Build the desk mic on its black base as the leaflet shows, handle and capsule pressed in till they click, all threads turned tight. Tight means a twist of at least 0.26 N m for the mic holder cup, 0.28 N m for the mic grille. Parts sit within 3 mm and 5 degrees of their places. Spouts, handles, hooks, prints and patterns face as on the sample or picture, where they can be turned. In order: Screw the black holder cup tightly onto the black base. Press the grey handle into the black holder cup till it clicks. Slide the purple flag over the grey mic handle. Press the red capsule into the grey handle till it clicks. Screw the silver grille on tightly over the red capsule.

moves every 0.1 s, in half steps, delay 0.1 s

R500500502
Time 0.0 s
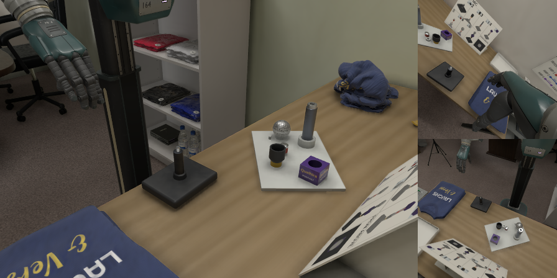C531 R435564401499600501580501439096t515488623i521606624m504606625r487607622l472604602e376457454

hold
R500500502498498500500
R500500502496494501500
R500504502497490503500
R500506500495486503500
R500508500491480506500
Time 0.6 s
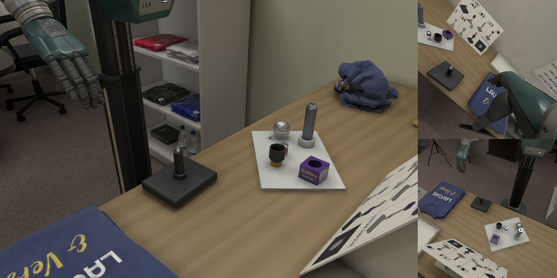C531 R435565401499600499582501443096t515488623i521606624m504606625r487607622l472604602e375457454

R500508500489476507500
R502510500487472507500
R501514498485468508500
R501516496484464508500e482528484
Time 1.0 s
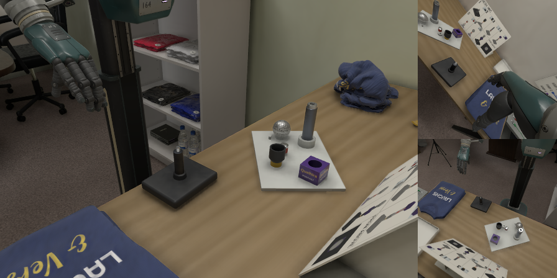C531 R435567400495600492590501457096t515488623i521606624m504606625r487607622l472604602e372461452

R503516495482462509500e482530484
R504516493480458509500e479536483
R506518492476452510500
R510520491474448511500
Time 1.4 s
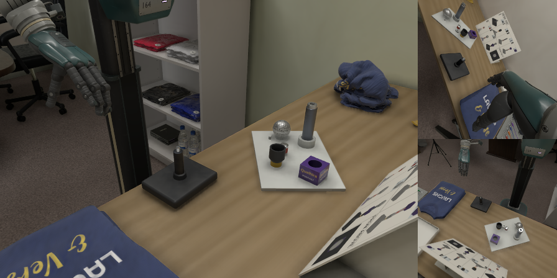C531 R435570398493597477598503483096t515488623i521606624m504606625r487607622l472604602e369466449

R512522491472446511500
R516522488470444512500
R519522487466440513500e485548475
R523522486464436511500e489550474
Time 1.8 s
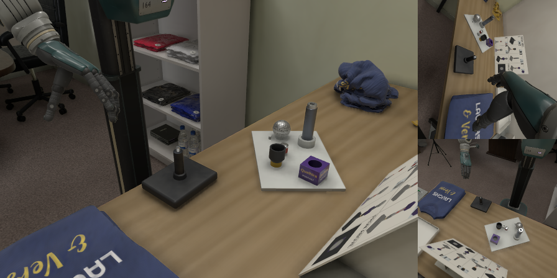C531 R437575394498590457597511520096t515488623i521606624m504606625r487607622l472604602e364476445

R530522486461434510500
R533522485459432510500
R538522486455430509500
R545520489453426510500
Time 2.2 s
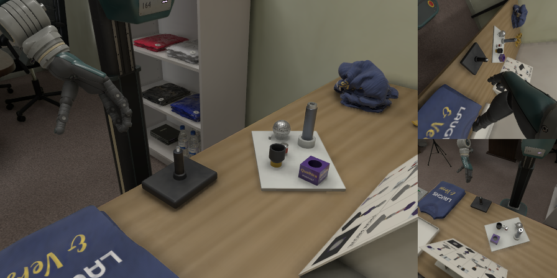C531 R444579390517576438577529557096t515488623i521606624m504606625r487607622l472604602e363486440

R551518489451424508500
R556516492451424508500
R561514495448422507500
R564512499446420507500e516560467
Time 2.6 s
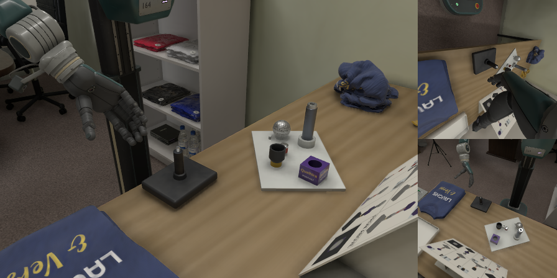C531 R455583387549556433537556574096t515488623i521606624m504606625r487607622l472604602e363497433

R569512503444420506500e517560469
R572510507442420506500e525556467
R573510513442418506500e529554466
R574506515439418505500
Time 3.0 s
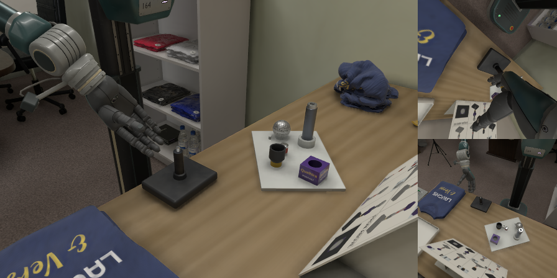C531 R470585388581536454495583556096t515488623i521606624m504606625r487607622l472604602e367509426

R573506519439418505500
R572506523439420505500
R570504526439420505500
R567504529439420505500
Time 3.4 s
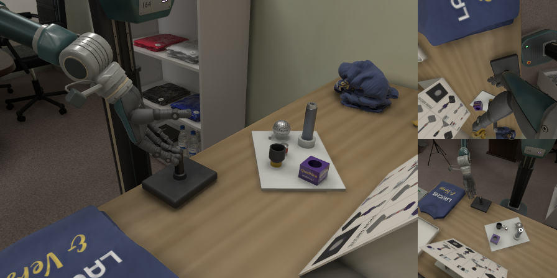C531 R486586392596528495472596506096t515488623i521606624m504606625r487607622l472604602e375519420

R565502527439422505500
R563502528439422505500e549528475
R560502526440424507500e553516474
R556502525442426506500
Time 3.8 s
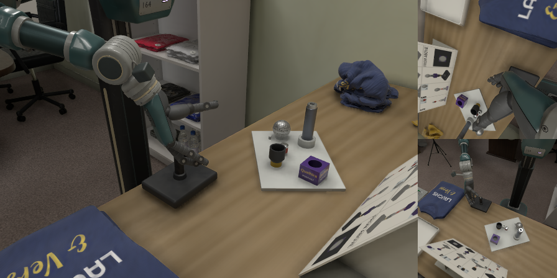C531 R499588399586539534481585451096t515488623i521606624m504606625r487607622l472604602e385526414

R551502522444430506500
R547502521444432506500
R546500517444434508500
R543498514447438509500
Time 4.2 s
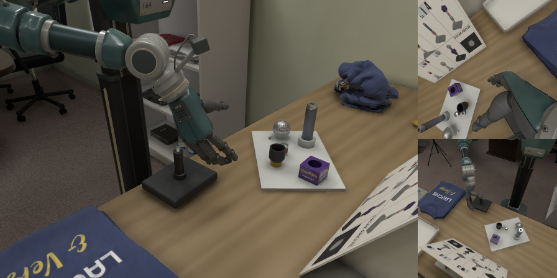C531 R509589403560561553512558420096t515488623i521606624m504606625r487607622l472604602e396529410

R540498513449440509500
R537496509451444508500e549500490
R535494508454448507500e545494491
R532492504457452509500
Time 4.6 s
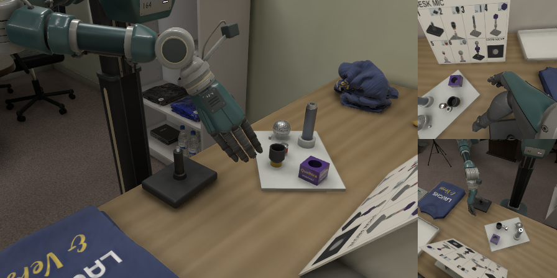C531 R517590405532582547546530416096t515488623i521606624m504606625r487607622l472604602e407531407

R530492503459456508500
R527490501461460508500
R525490502465464509500
R523488500469468508500
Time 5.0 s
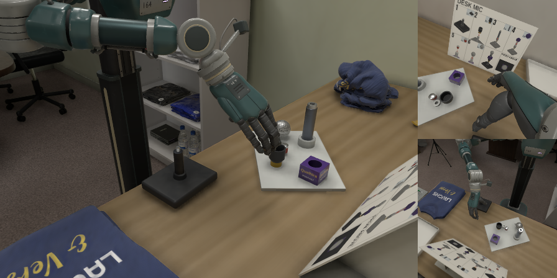C531 R522589404514595528571511430096t515488623i521606624m504606625r487607622l472604602e415530406

R520490499473470507500
R518490500475474506500
R515490500479480505500
R513490503483484504500
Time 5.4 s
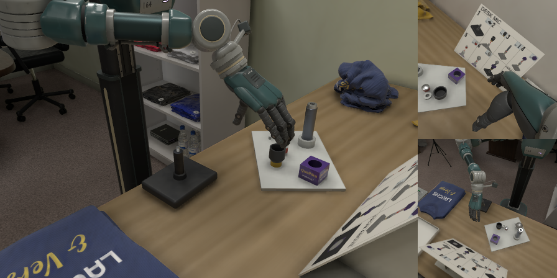C531 R527587402503599510584503446096t515488623i521606624m504606625r487607622l472604602e421529406

R509492502486488503500
R507496502492492502500
R502498501496496501500
hold
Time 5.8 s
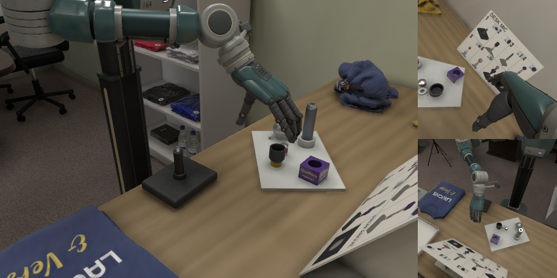C531 R529585402500600501589500454096t515488623i521606624m504606625r487607622l472604602e424528405

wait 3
R499498504
R500498506
hold
hold
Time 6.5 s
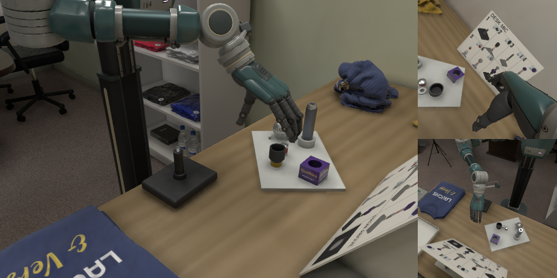C531 R529585402500600500589500454096t515488623i521606624m504606625r487607622l472604602e424528405

R499498504
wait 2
Rr500497501
Ri501500500m501500500r500476499l501488505
Ri502500500m502500500r501442481l505457504
Rr502439455l507437481
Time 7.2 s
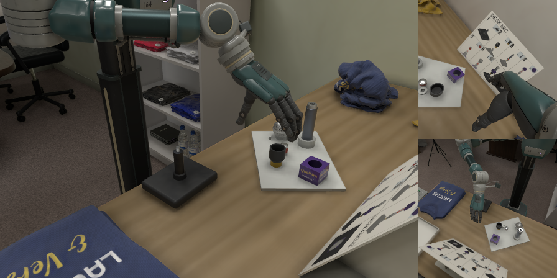C531 R529585402500600500589500454096t515488623i521606624m504606625r487601623l472602603e424528405

Ri502500500r503460449l506449455
Rl502476457
Rr501499487l500498476
Rl501500494
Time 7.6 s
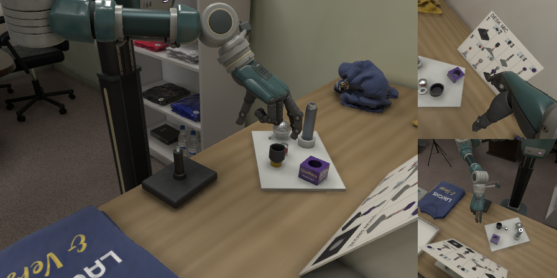C531 R529585402500600500589500454096t515488623i524605624m506606625r490540572l479538569e424528405

R502498508t500503501i500493501m500496500r500500496l501500496
R509500520t500509501i500488501m500491500
R518504539t500511501i500486501m500488500
R527516557t500511500i500490500m500488500
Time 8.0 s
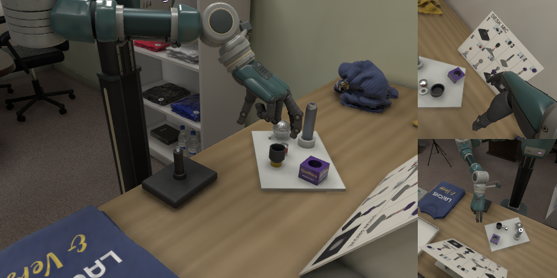C531 R529585403500600500589500454095t515491624i524599625m506603625r490540567l479539561e425528405

R532530570499500502500t500510500i500496500m500495500
R536546578t500506500i500497500m500495500
R536554580t500506501i500498500l500500499
R533558572t500501500i500500499m501499500
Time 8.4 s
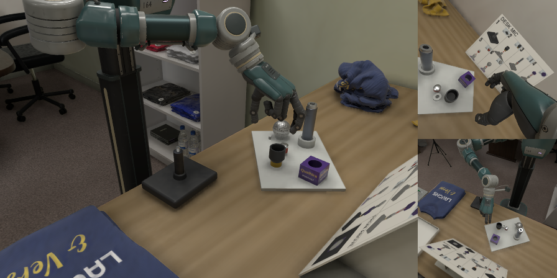C531 R536591416499600499589500454072t515504624i524589626m506592625r490540566l479539560e434532407

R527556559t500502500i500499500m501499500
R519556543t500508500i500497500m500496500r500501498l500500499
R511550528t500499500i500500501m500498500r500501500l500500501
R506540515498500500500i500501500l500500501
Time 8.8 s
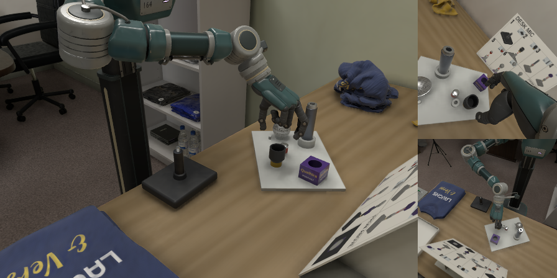C531 R542603428499600499589500454066t515507625i524588625m507589625r490540566l479539559e443540410

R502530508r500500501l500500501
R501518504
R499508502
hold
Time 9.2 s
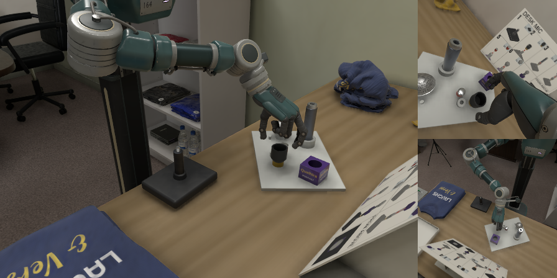C531 R543610430499600498589500454068t515505625i524588625m506588625r490541566l479539560e445543412

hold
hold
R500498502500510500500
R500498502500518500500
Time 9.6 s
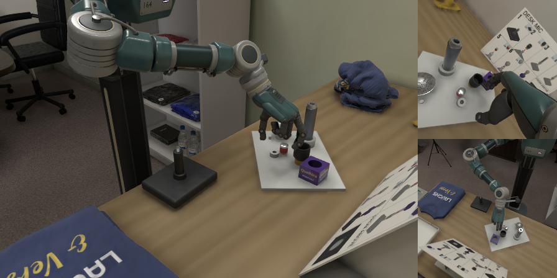C531 R543610430499600498589500454068t515505625i524588625m506588625r490540566l479539560e445543412

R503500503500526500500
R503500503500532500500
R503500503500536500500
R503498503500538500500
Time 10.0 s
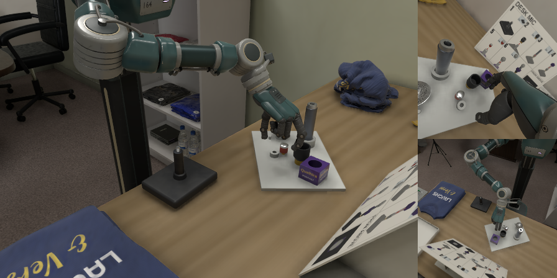C531 R543610430499600499580500440068t515505625i524588625m506588625r490540566l479539560e448545413

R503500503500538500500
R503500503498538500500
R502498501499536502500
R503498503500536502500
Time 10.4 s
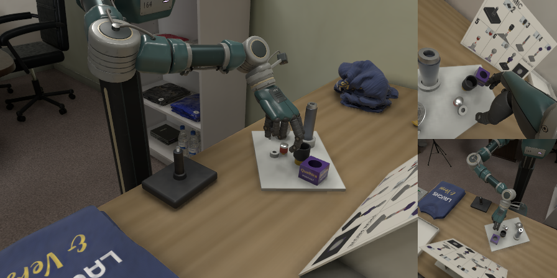C531 R544610430499600499560499420068t515505625i524588625m506588625r490540566l479539560e453548416

R502500501500538500500
R503500503500538500500
R503500503500536500500
R503500503500536500500e533500518
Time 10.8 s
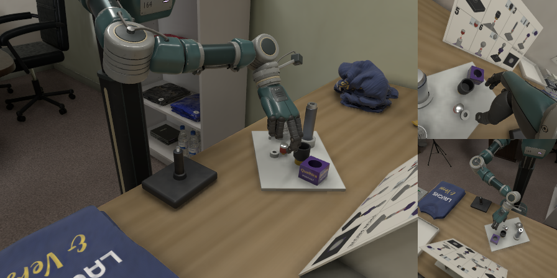C531 R544610430499600499537499407068t515505625i524588625m506588625r490540566l479539560e459550420

R503500503498538500500e537490517
R505498503498538500500e541482516
R503498503500538502500e539482517
R502498501500536502500e537480516
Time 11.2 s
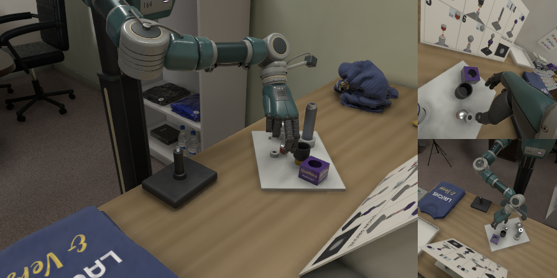C531 R545610430499600499511499401068t515505625i524588625m506588625r490540566l479539560e467549424

R502500501500536500500e535478516
R503500503500538500500e536482520
R503498503500538500500e534486522
R503498503500536502500
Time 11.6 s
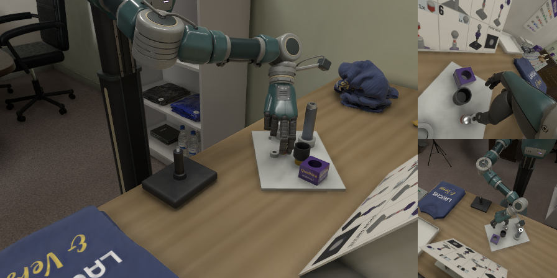C531 R546610430499600499484499401068t515505625i524588625m506588625r490540566l479539560e474545427

R502498501500536500500
R501500504500538500500e529500526
R501500504498538500500e531490525
R505498503498536500500
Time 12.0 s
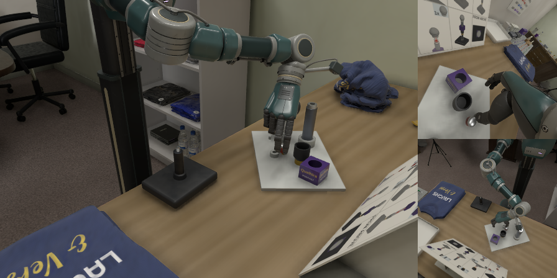C531 R546610430499600499459499409068t515505625i524588625m506588625r490540566l479539560e479544431

R502500501500536500500
R502500501500536500500
R500500502500532502500e523496525
R503498503500528500500
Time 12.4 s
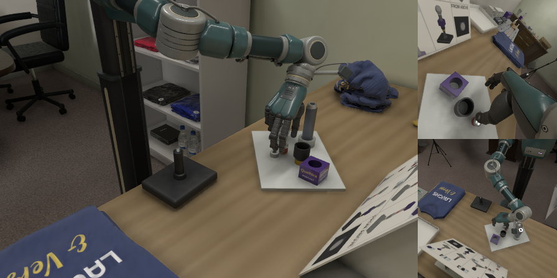C531 R547610430499600499436498423068t515505625i524588625m506588625r490540566l479539560e484544436

R500498502500522500500e516490516
R501498504500516500500
R500498502
hold
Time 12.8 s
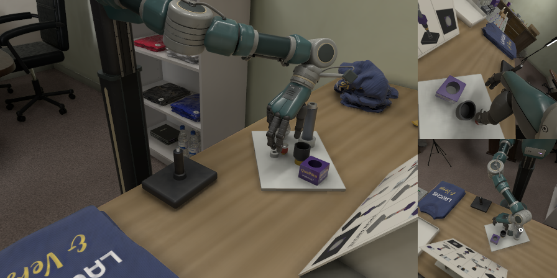C531 R548610430499600499424498435068t515505625i524588625m506588625r490540566l479539560e488542440

hold
R500498502500492500500
R503498503500482500500
R503498503500472500500
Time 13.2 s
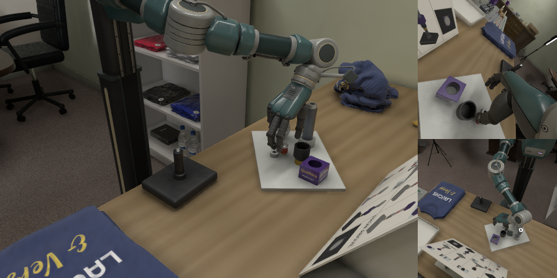C531 R548610430499600499425499434068t515505625i524588625m506588625r490540566l479539560e488542440

R505498503500466500500
R505498503498462500500
R507500504500460500500
R505498503500460500500
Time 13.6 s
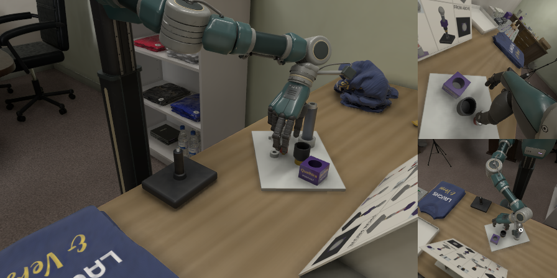C531 R549610430499600499442498419068t515505625i524588625m506588625r490540566l479539560e486541437

R507498502500460498500
R507498502500460498500
R505498505500460500500
R505498505500462500500
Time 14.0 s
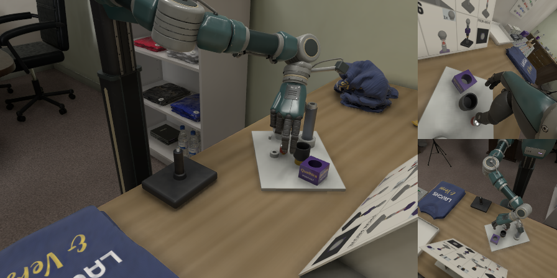C531 R551610430499600499468498405068t515505625i524588625m506588625r490540566l479539560e483539432

R507498504500462500500
R507498502500462500500
R505498505500460500500
R505498505500460498500
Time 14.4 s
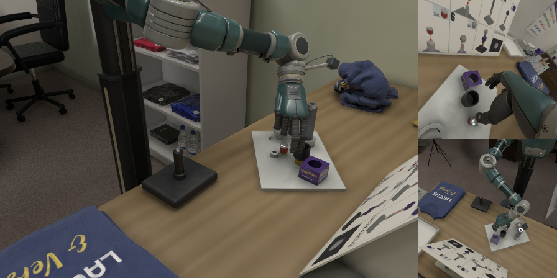C531 R552610430498600499495499400068t515505625i524588625m506588625r490540566l479539560e479536428

R507498504500460498500
R507498502500462500500
R507500504500462500500
R505500503500460500500
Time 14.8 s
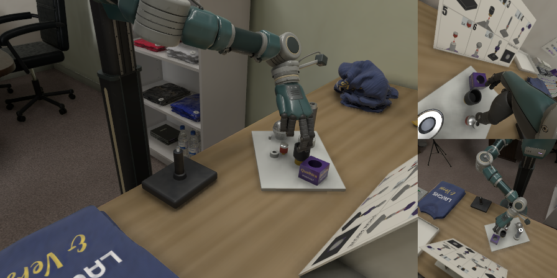C531 R553610430499600498523499403068t515505625i524588625m506588625r490540566l479539560e476534425

R505498505500460498500
R505496503500462498500
R507498504500462500500
R507498502500460500500
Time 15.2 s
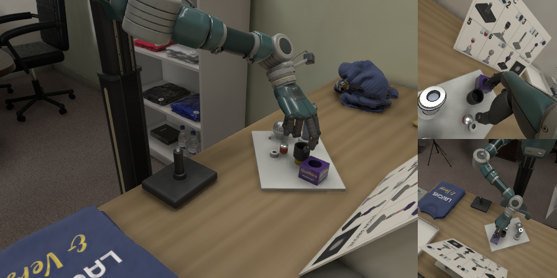C531 R555610431499600498549499413068t515505625i524588625m506588625r490540566l479539560e471532421

R507500504500460500500
R505498503500462500500
R507498504500462500500
R507498502501460498500
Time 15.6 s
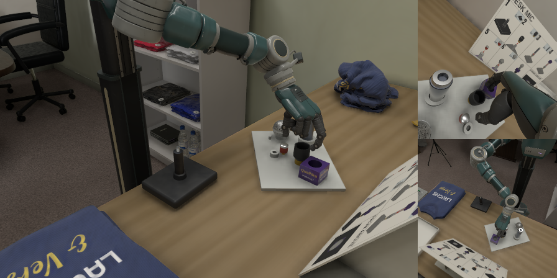C531 R556610431499600498572500430068t515505625i524588625m506588625r490540566l479539560e468530418

R507498502501460498500
R505498503500462498500
R505498503500464500500
R505498505500466500500
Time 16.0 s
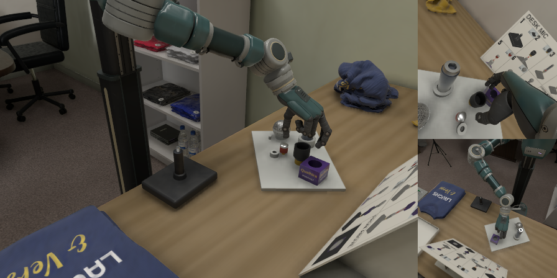C531 R558610431499600498588500453068t515505625i524588625m506588625r490540566l479539560e464528416

R507498502500470500500
R505498503500476500500
R503498503500484500500
R501498504500490498500
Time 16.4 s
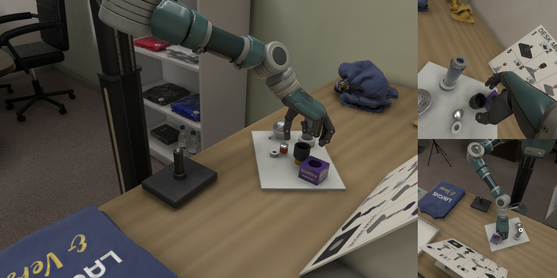C531 R559610431499600498596501474068t515505625i524588625m506588625r490540566l479539560e464526415

R499500502
hold
hold
hold
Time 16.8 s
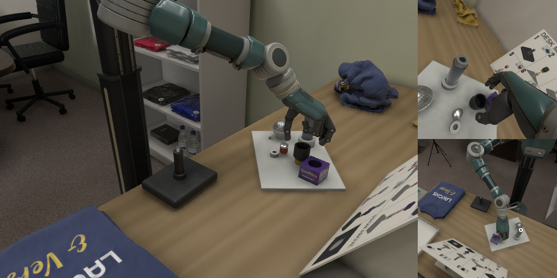C531 R559610431500600498598500478068t515505625i524588625m506588625r490540566l479539560e463526415

R499518502t500504500i500495500m500495500
R497536503
R497544505500500502500t500504500i500495500m500495500
R499534504t500504500i500495500m500495500
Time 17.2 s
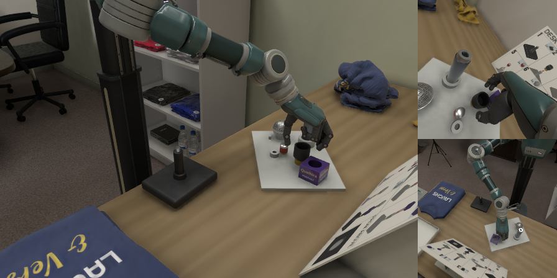C531 R559615431499600498598500478061t515508625i524584625m506584625r490540566l479539560e464528416

R499520504t500504500i500495500m500495500
Rt500504500i500495500m500495500
Rt500504500i500495500m500495500
Rt500504500i500495500m500495500
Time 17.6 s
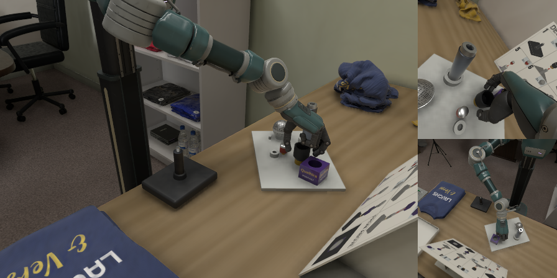C531 R559618431499600498598501478051t515512625i524579625m506579625r490540566l479539560e464531417

Rt500504500i500495500m500495500
Rt500504500i500495500m500495500
Rt500504500i500495500m500495500
Rt500505500i500495500m500495500
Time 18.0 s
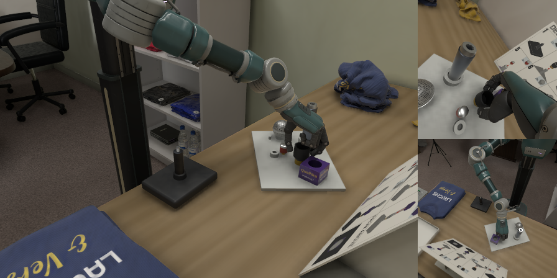C531 R559618431499600498598501478041t515517625i524573625m506572625r490540566l479539560e464531417

Rt500505500i500495500m500495500
Rt499500500i500498500m500499500
Rt500506499i500498499m500498499r500500499l500500499
Rt501512498i499496499m500496498r500500497l501500497
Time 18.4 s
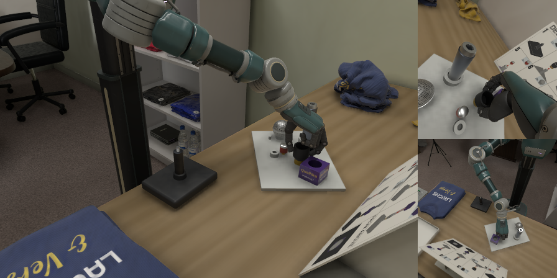C531 R559618431499600498598501478037t515518625i524569626m506569626r490540566l479539560e464531417

Rt501517497i499494499m500493498
Rt501515497i499493499r500500497
Rt501515497i499491498m500492498r500500497l501500497
hold
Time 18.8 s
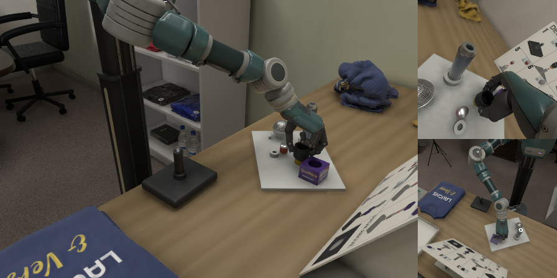C531 R559618431499600498598501478034t515520624i524570626m507569626r490540563l479539557e464531417

R499496502r500500497
R497476503r500500497l500500498
R490454500
R464436495500502500500r499501497l500501498
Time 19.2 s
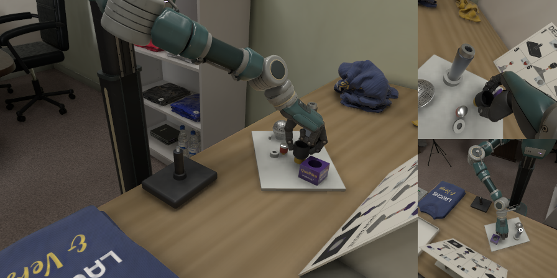C531 R558616431499600498598501478034t515520624i524569625m507569626r491540559l479539554e464530416

R431432488500504500500
R403432483500508500500
R388438483500508500500m499492497r500501499l500501499
R382444480500510500500
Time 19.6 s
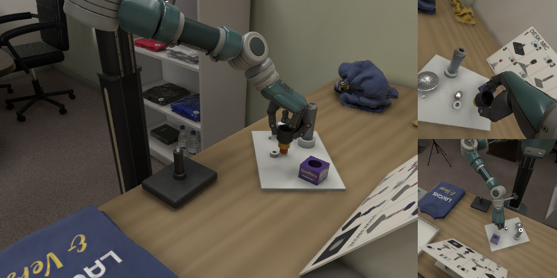C531 R543602428499600498597500474034t515520624i524569625m507569626r490541557l479540552e451522409

R380448481500510502500
R379454479500510502500r500501499l500501499
R377458479500510502500
R375462478500512502500
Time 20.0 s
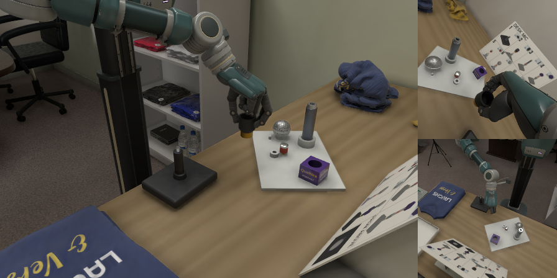C531 R519592423500600498594500467034t515520624i524569625m506569625r490542557l478541551e425517405

R375466478500510502500
R379474479500508502500
R388482481500508502500
R403496485
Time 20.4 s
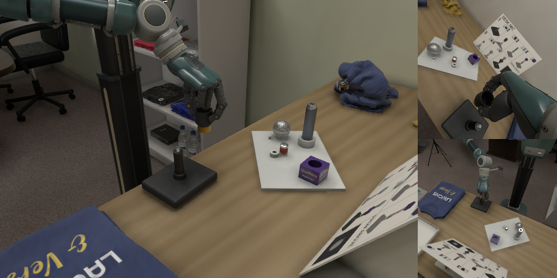C531 R493586418499600499592500461034t515520624i524569625m506569625r490542556l478542551e396516409

R422506486500504502500
R451520494
R477528498
R494522501500500500500
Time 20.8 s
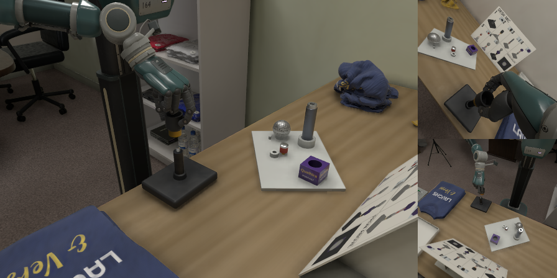C531 R479588416498600500591501458034t515520624i524569625m506569625r490542556l478542551e378519418

R500510500
hold
hold
hold
R508502492
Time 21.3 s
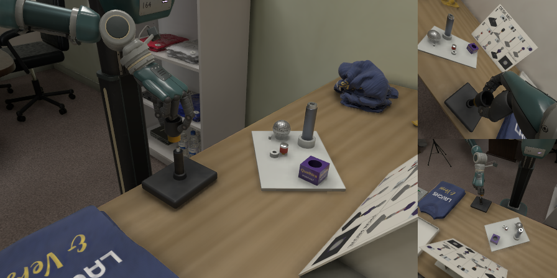C531 R479590416499600500591501458034t515520624i524569625m506569625r490542556l478542551e377519418

R516506480500502500500
R514506482
hold
R500498502500500500500
